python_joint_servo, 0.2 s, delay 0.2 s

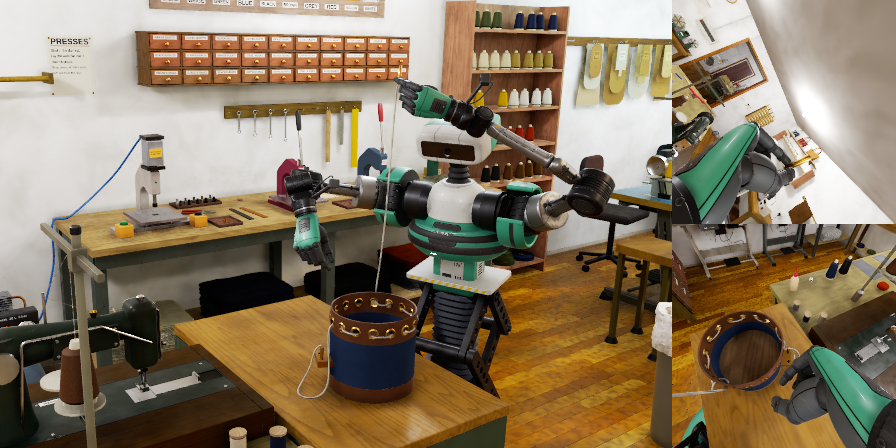R joints 106 46 -88 83 110 -77 30, 527 -134 1140, -43 30 -85, 89 31 -34, 8, tips 15 30 125, 15 63 126, 7 43 74, -10 40 66, -21 39 60. L joints 130 50 -78 109 68 -13 151, 392 -17 1603, -13 -93 34, -99 9 -13, 0, tips 16 -37 125, 16 -56 126, 7 -45 63, -10 -43 56, -22 -41 51. Torso joints 298. Base. Camera 2010 835 1708, -81 -52 -25, -54 84 2
right.servo_j([1.855, 0.804, -1.541, 1.447, 1.927, -1.343, 0.526])
right.gripper.move(0.008)
right.move_thumb(0.015, 0.030, 0.125)
right.move_index(0.015, 0.063, 0.126)
right.move_middle(0.007, 0.043, 0.074)
right.move_ring(-0.010, 0.040, 0.066)
right.move_little(-0.021, 0.039, 0.060)
left.servo_j([2.262, 0.879, -1.362, 1.895, 1.194, -0.222, 2.633])
left.gripper.move(0.000)
left.move_thumb(0.016, -0.037, 0.125)
left.move_index(0.016, -0.056, 0.126)
left.move_middle(0.007, -0.045, 0.063)
left.move_ring(-0.010, -0.043, 0.056)
left.move_little(-0.022, -0.041, 0.051)
torso.move(0.298)
base.move(0.000, 0.000, 0.000)

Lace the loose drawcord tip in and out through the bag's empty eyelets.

right.servo_j([1.852, 0.803, -1.542, 1.444, 1.927, -1.341, 0.524])
right.move_ring(-0.010, 0.040, 0.065)
left.servo_j([2.093, 0.800, -1.164, 1.755, 2.048, -0.285, 1.719])
left.move_thumb(0.018, -0.049, 0.121)
left.move_index(0.018, -0.043, 0.122)
left.move_ring(-0.010, -0.042, 0.056)
left.move_little(-0.021, -0.041, 0.052)
torso.move(0.299)
